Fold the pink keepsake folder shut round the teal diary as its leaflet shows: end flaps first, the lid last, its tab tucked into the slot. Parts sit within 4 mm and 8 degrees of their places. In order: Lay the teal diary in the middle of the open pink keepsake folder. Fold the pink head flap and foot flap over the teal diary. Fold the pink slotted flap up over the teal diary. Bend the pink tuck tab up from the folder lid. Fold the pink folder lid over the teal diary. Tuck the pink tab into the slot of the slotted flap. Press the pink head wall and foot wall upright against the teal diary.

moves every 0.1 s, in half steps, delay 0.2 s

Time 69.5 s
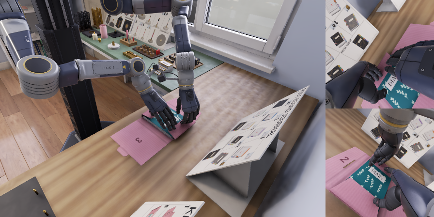C540 R499637399497599513580510441096t513524624i525635606m504642612r483636606l464619590e417569361 L525634398489596525461472588033t515476624i521425626m503430625r488430621l472428610e521542479

Li499507499
R497504500m500498501 Li499508499
Rm500497502
Rm500496503
hold
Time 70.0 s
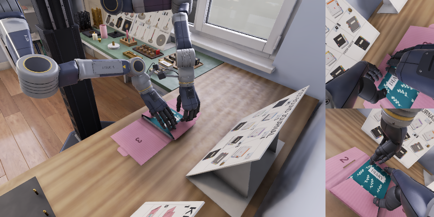C540 R499636399497599513580510441096t513524624i525635606m504643611r483636606l464619590e417569361 L525631398489596526461472588032t515476624i521429626m503430625r488430621l472428610e521540479

Rm500497503
hold
hold
hold
L506498500492500500500t500507500i500494500m501493500r500493500l500493500
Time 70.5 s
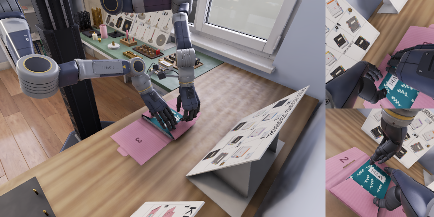C540 R499636399497599513580510441096t513524624i525635606m504642613r483636606l464619590e417569361 L525631398489596526461472588031t515476624i521430625m503430625r488430621l472428610e521540479

L513498501484500502500t500515500i500486500m501485500r500486500l500485500
L521500504475498503500t500516500i500485500m500485500r500485500l501485500
L526500505469498503500
L530504507468498505500
L530508504468498505500l500499500
